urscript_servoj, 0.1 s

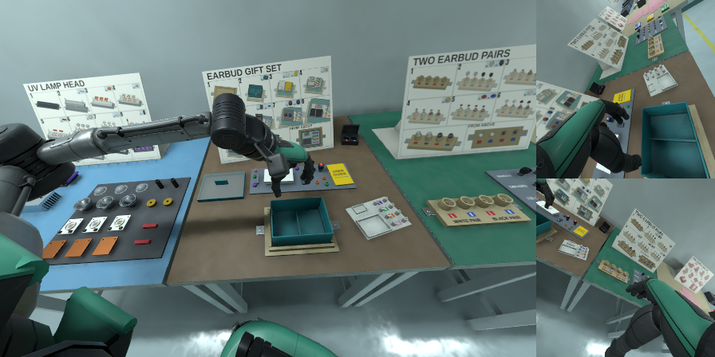R joints 92 135 -57 132 119 -67 -10, 302 -422 235, 0 0 -100, 98 21 0, 96, tips 15 -12 123, 21 106 124, 4 106 125, -13 107 122, -28 104 102. L joints 93 65 -80 132 69 -61 34, 446 104 103, 0 -2 -100, -79 61 -1, 65, tips 15 -7 125, 24 -87 126, 6 -87 125, -10 -40 66, -21 -39 60. Torso joints 181. Base. Camera 170 32 425, 62 30 -72, 36 -93 -8
servoj([1.6073, 2.3495, -0.9953, 2.3106, 2.0842, -1.1773, -0.1773]) # right
rq_move(0) # right
set_thumb([0.015, -0.012, 0.123]) # right
set_index([0.021, 0.106, 0.124]) # right
set_middle([0.004, 0.106, 0.125]) # right
set_ring([-0.013, 0.107, 0.122]) # right
set_little([-0.028, 0.104, 0.102]) # right
servoj([1.6259, 1.1347, -1.3984, 2.3107, 1.2100, -1.0659, 0.6006]) # left
rq_move(82) # left
set_thumb([0.015, -0.007, 0.125]) # left
set_index([0.024, -0.087, 0.126]) # left
set_middle([0.006, -0.087, 0.125]) # left
set_ring([-0.010, -0.040, 0.066]) # left
set_little([-0.021, -0.039, 0.060]) # left
set_torso([0.181])
set_base([0.000, 0.000, 0.0000])

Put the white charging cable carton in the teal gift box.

servoj([1.6163, 1.1436, -1.3842, 2.2312, 1.3729, -1.0051, 0.3094]) # left
rq_move(81) # left
set_ring([-0.011, -0.040, 0.066]) # left
set_base([0.000, 0.000, -0.0004])
